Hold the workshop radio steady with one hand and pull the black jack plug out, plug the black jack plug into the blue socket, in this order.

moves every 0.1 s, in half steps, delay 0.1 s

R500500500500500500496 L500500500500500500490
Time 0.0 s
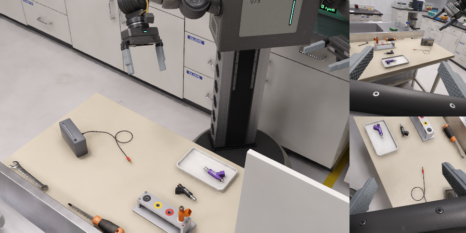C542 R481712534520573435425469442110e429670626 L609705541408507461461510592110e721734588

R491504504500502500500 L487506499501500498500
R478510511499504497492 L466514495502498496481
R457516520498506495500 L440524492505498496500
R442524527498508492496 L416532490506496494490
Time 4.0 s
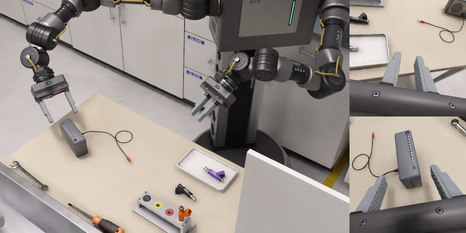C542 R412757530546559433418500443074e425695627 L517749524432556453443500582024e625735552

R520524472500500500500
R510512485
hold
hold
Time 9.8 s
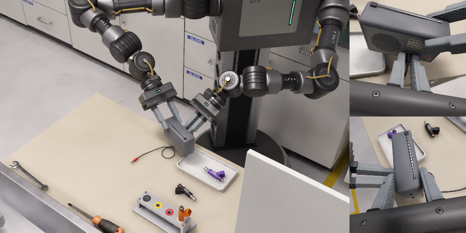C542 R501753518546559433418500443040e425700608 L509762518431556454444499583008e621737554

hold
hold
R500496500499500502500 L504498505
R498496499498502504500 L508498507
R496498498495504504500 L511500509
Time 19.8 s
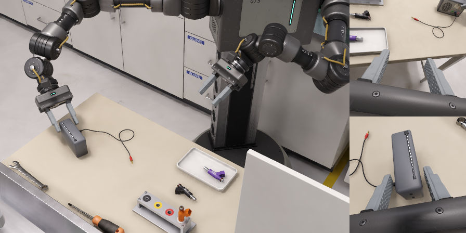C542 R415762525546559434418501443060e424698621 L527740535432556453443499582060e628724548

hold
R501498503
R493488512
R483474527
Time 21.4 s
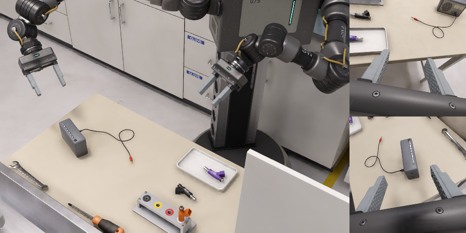C542 R403736542546559434418501443074e426683630 L527740535432556453443499582060e628724548

hold
hold
hold
hold
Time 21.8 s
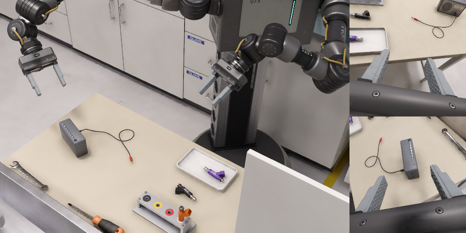C542 R403736542546559434418501443074e426683630 L527740535432556453443499582060e628724548

hold
hold
hold
hold
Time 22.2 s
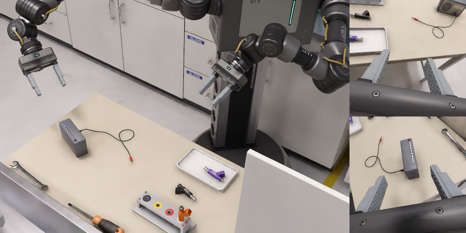C542 R403736542546559434418501443074e426683630 L527740535432556453443500582060e628724548

done
